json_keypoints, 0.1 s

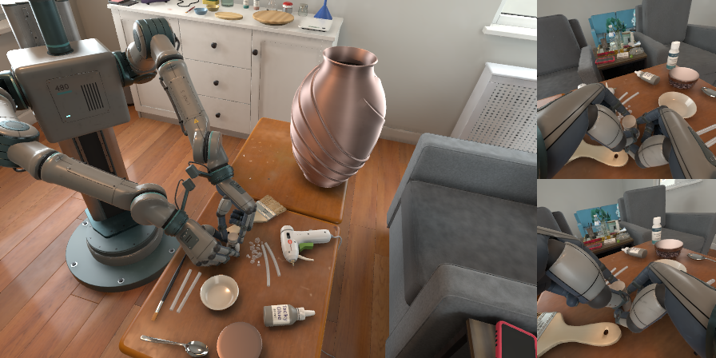R 757 129 18, 13 72 -68, 98 -17 1, 12, tips 15 25 122, 15 67 123, 7 35 85, -8 30 76, -18 32 68. L 755 136 55, 28 -41 -87, -83 -57 0, 8, tips 15 -28 122, 15 -67 123, 6 -35 84, -8 -31 76, -18 -32 68. Camera 1169 -124 661, -57 49 -65, 62 78 5
{"right": {"points": [741.1, 42.6, 99.5, 741.5, 131.5, 17.4, 772.7, 126.0, 17.6], "thumb": [14.8, 24.6, 121.9], "index": [15.0, 67.4, 122.8], "middle": [6.7, 35.4, 84.6], "ring": [-8.2, 30.4, 75.8], "little": [-17.9, 31.9, 68.1]}, "left": {"points": [721.2, 185.2, 159.3, 743.2, 128.4, 55.0, 766.4, 144.3, 55.0], "thumb": [14.9, -27.9, 121.9], "index": [15.1, -66.6, 122.8], "middle": [6.1, -35.2, 83.7], "ring": [-8.3, -31.1, 75.7], "little": [-17.7, -31.6, 67.6]}}

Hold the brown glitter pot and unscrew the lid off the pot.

{"right": {"points": [741.0, 42.7, 99.7, 741.8, 131.6, 17.6, 772.2, 126.2, 17.8], "middle": [6.7, 35.6, 84.0], "ring": [-9.2, 30.4, 75.8], "little": [-17.6, 32.3, 68.4]}, "left": {"points": [721.1, 185.2, 159.2, 746.5, 130.7, 54.9, 763.0, 142.0, 54.9], "thumb": [16.5, -39.0, 118.9], "index": [16.7, -56.0, 120.8], "middle": [6.6, -34.7, 81.3], "ring": [-8.3, -30.1, 73.2], "little": [-17.0, -31.8, 66.5]}}
